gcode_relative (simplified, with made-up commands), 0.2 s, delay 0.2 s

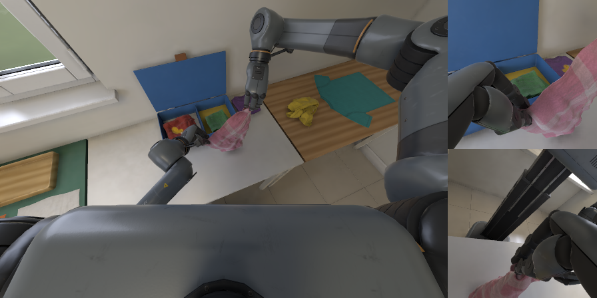R 499 -114 336, 0 0 -100, -98 19 0, 0, tips 13 42 124, 24 48 124, 6 53 127, -13 48 121. L 421 68 221, 15 -55 -82, -96 -27 0, 0, tips 15 -40 124, 24 -51 125, 6 -49 124, -13 -47 121. Base. Head 0 63. Camera 113 0 746, 45 0 -89, 0 -100 0

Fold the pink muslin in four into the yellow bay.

T1 G91 G1 X6.4 Y-2.9 Z-2.9 A-0.2 B0.1 C1.3 S0.0
T2 G91 G1 X3.4 Y6.3 Z20.2 A5.2 B1.6 C1.5 S0.0
